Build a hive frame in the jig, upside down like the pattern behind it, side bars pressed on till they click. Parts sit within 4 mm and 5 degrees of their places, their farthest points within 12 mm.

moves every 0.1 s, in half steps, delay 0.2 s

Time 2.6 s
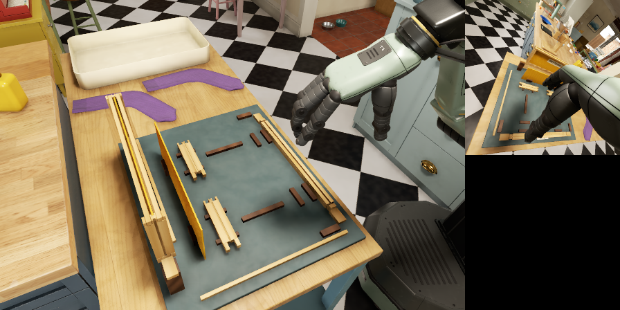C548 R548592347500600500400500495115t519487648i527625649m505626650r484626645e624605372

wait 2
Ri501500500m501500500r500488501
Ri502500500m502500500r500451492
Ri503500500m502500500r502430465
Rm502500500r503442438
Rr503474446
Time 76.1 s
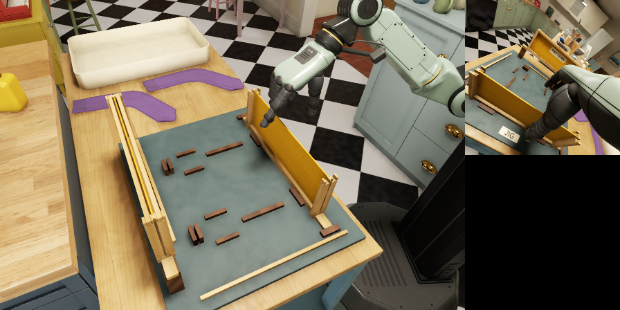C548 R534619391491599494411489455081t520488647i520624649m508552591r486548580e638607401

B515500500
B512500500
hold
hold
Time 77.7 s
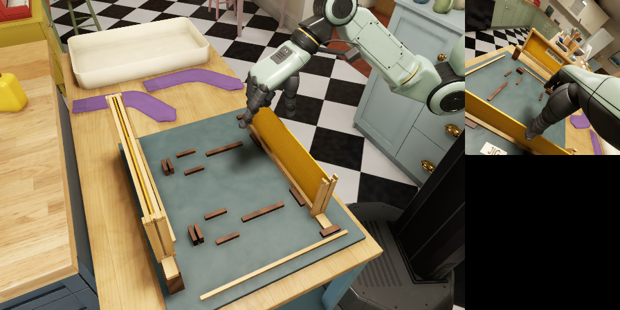C548 R519618388491599494411490455075t520491649i520619650m508552590r486548580e625606401

R413556479502502502500t500506501i500498500m500500499r500500499
R416562483502502502500t500501500i500502499m500500501r500500499
R418566483500502502500t500503500i500499500m500499500
R420568483500504502500t500497499i500504499m500500501r500500501
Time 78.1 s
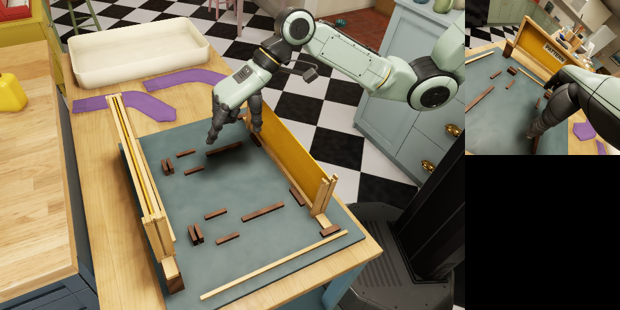C548 R500628384492600495411491456070t520495650i520615651m508553589r486548579e612603401

R424562484
R430556484
R440548486500502502500
R453538489
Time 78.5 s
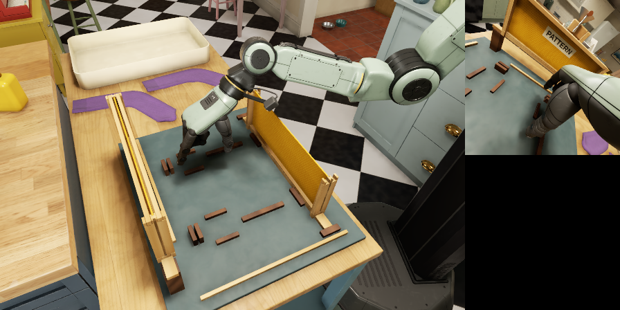C548 R484641380493600496410492457073t520494649i519619650m508552590r486548580e599598400

R465526490
R475518493
R487508495
hold
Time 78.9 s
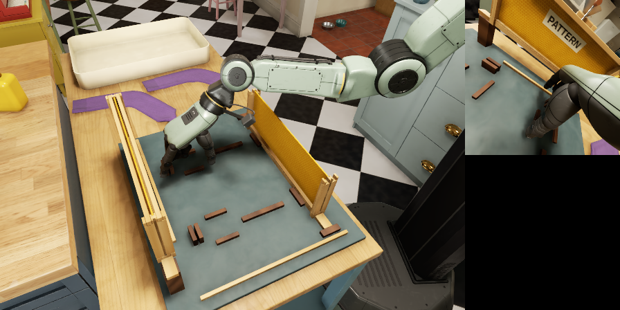C548 R473649378493600496410492458074t520493649i520619650m508553590r486548580e588592399

hold
hold
R492508497502500500500
R481516492
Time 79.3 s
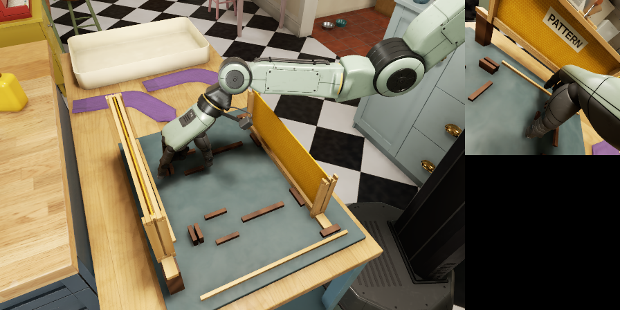C548 R472650377492600496410491458074t520493649i519619650m508553590r486548580e587591398

R475520489502500498500
R475522489
R475518489502500496500
R475514489503500494500
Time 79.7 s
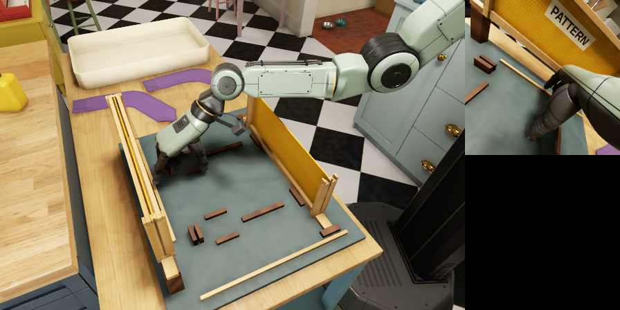C548 R468653375493600497410493458074t520493649i520619650m508553590r486548580e583588397

R481510490503500494500
R489510495504500496500
R496508498504500496500
R500502500
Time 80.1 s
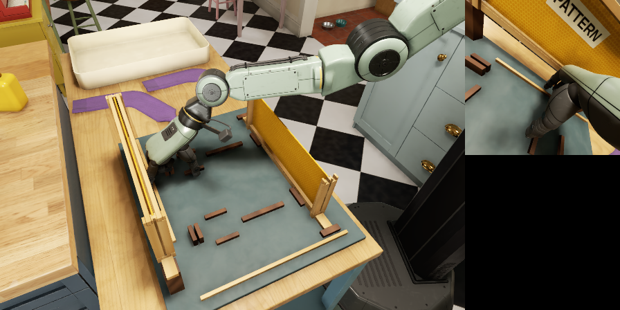C548 R463657373498600499410498457074t520493649i520619650m508553590r486548580e573580396

R504500502
R511502505
R513500507
R513500507
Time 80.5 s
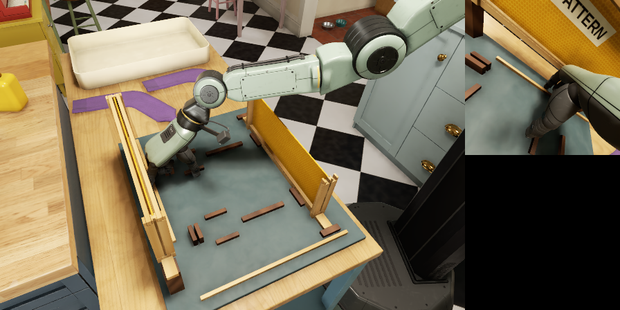C548 R463658373500600500410500457074t520493649i520619650m508553590r486548580e571578395

R513500507
R515500506
R515500506
R515500506
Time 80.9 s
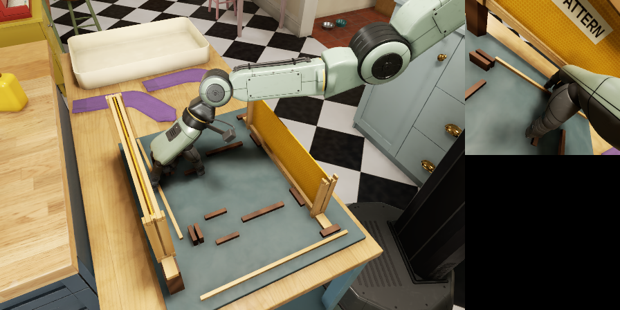C548 R466658375499600500410500457074t520493649i519619650m508553590r486548580e575582396

R513500507
R513500505
R511500505
R506500503
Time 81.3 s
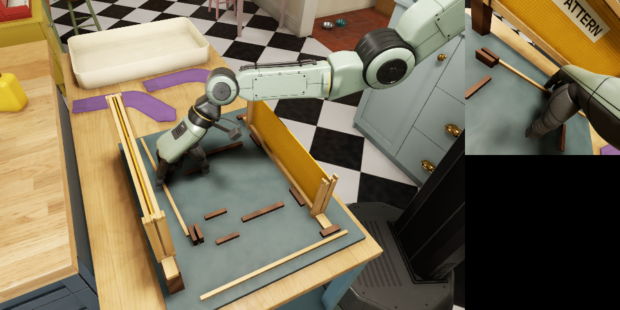C548 R469658376499600500410500457074t520493649i519619650m508553590r486548580e579585397

R502498502
R498496498498500502500
R496488498497500506500
R498484500497500506500
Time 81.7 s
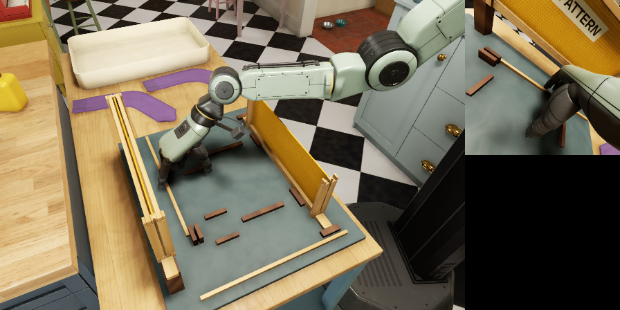C548 R470658377499600500410499457074t520493649i520619650m508553590r486548580e581587397

R500486500
hold
hold
hold
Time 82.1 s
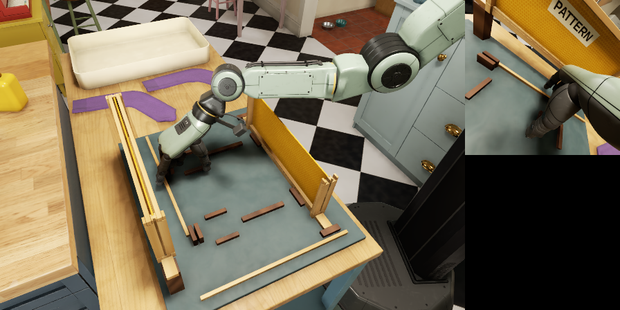C548 R470655376496600498410495457074t520493649i520619650m508553590r486548580e583588397

R500500500498502502500t500503500i500496500
Rt500507500i500493500
R500498502498502502500t500510500i500491500
R498498500498502504500t500510500i500490500
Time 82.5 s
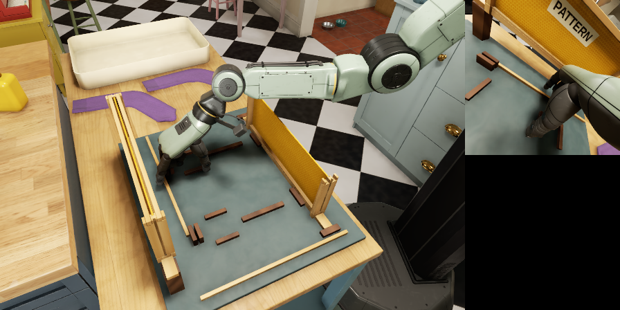C548 R470655376495600498409495458072t520494649i520618650m508553590r486548580e583588397

R498500500498502504500t500510500i500490500
R500498500498502504500t500509498i500490494
R500496502498502504500t500510491i501490488
R500498502496504504500t501510485i502491484
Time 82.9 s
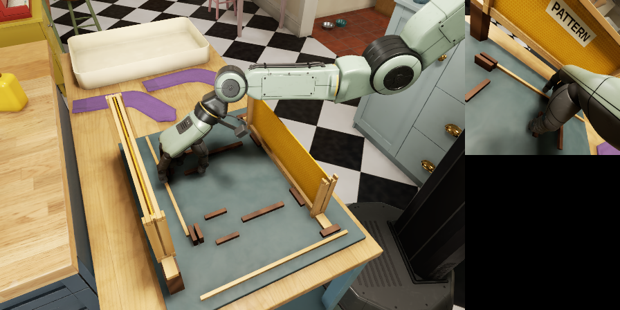C548 R469655376492600496409492460051t520508649i520603650m508553590r486548580e584589398

R498498500496504504500t502509483i502491487
R498498500497504506500t502508488i502491492
R498498500497504506500t501508494i501491497
R500498500497504506500t500510498
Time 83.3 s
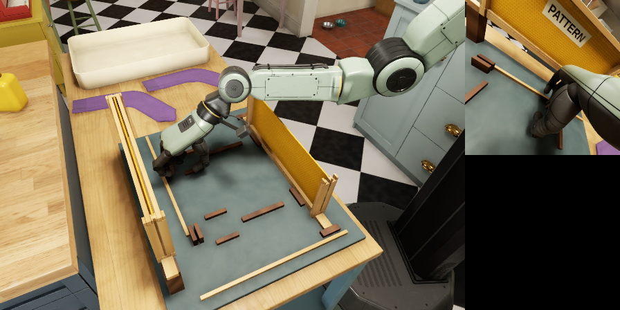C548 R469654376489599495408487462030t522521632i522589632m508553590r486548580e586591398

R500498500497502506500t500508500i501495500
R500498500496502504500i501495500
R498498502496504504500t500501500
R498498502497504506500
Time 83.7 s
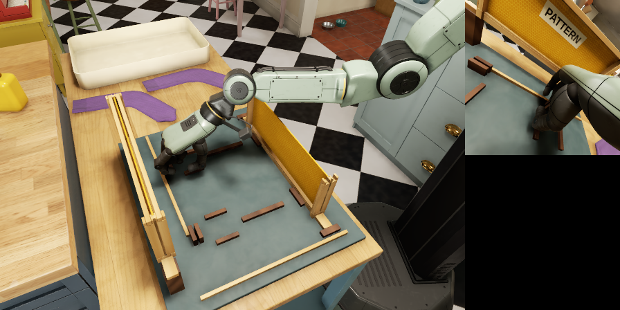C548 R469654376484598493408483465017t522531629i523581630m508553590r486548580e589592398

Rt500502500
R500498500498502504500t500499500
R498500498498504504500t500502499i500497499m500500499r500500499
R498502498498502504500t500501500i500499500m500500499r500500499
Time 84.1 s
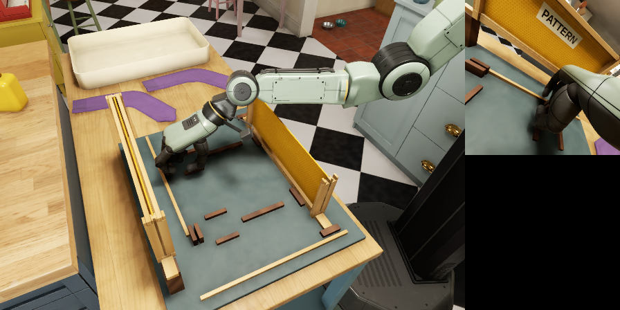C548 R468653377481598491408479467013t522533629i524578630m508553590r486548580e591593398

R496504498498502502500t500501500i500499500
R494508499t501505499i501496499m500500498r500500498
R494508497t500501500i500501500m500500501r500500501
R496506496r500500501
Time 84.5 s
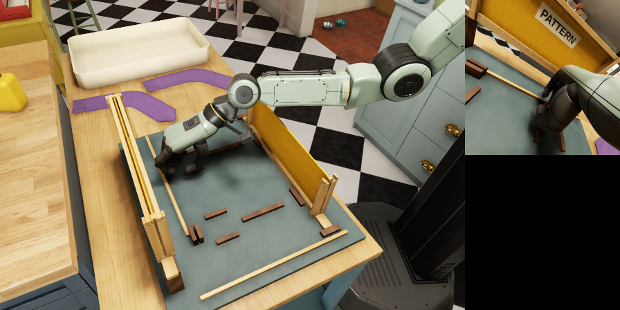C548 R467654376478597490408476470010t522535629i524576630m508553589r486548579e592594398

R496506498i499503501
R496504498
R496504498
hold
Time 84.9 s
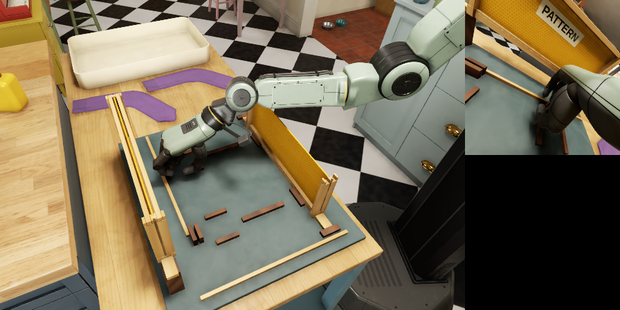C548 R466656376478597490408476470010t522536629i524577630m508553590r486548580e590593398

hold
hold
R490506497t500501500i500499500
R481512492t501504499i501496499m500500498r500500498
R477516490t500501500i500499500m500500499r501500500
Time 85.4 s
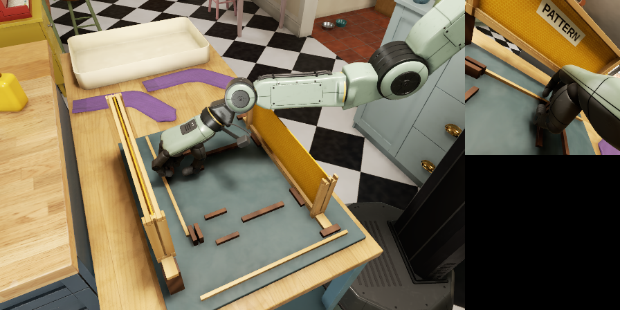C548 R466656376478597490408476470010t522536629i523577630m508553590r486548580e589593398

R479516490t500504498i500496498m500500498r500500498
R481514492502500496500t500499500i499500500m500500501r500500501
R483512492503500494500i500501501
R487510493503500492500
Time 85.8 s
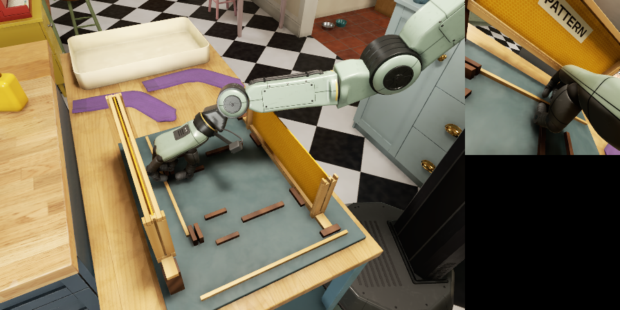C548 R461659374478597490408476470006t523538628i524575630m508553588r487548579e583588397

R491510495503500492500
R496506498505500491500
R498504500505500491500
R498502500503500494500
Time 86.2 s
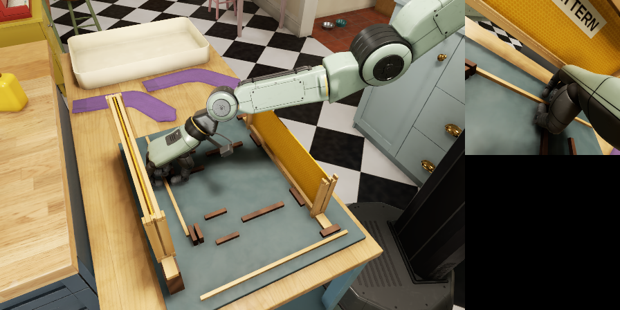C548 R458662372484598492407482469008t523537628i524575631m508552589r487548579e575582396

R500504498503500494500
hold
hold
hold
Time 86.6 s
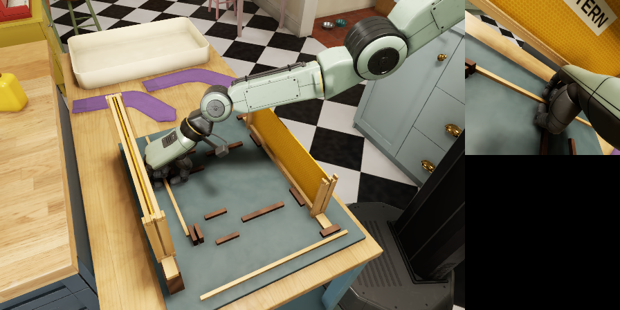C548 R458663372489599495406488469008t523537628i524575631m508552589r487548579e571578395

hold
Rt499503501i500496500
Rt500505501i501495500
Rt500504500i501495500
Rt500503500i500495500
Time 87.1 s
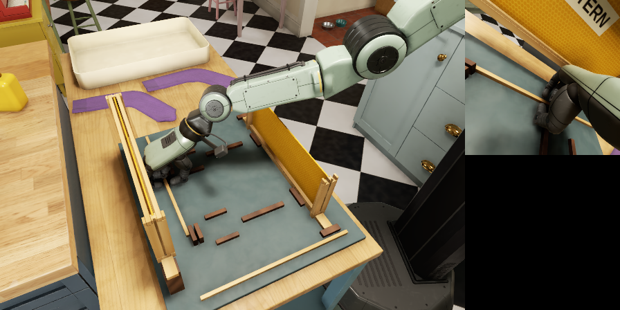C548 R458663372490599495406489468007t522537628i524575631m508552589r487548579e571578394

Rt500502500i500495500
Rt500503500i501495500
Rt500504500i501495500
Rt500502498i500497498
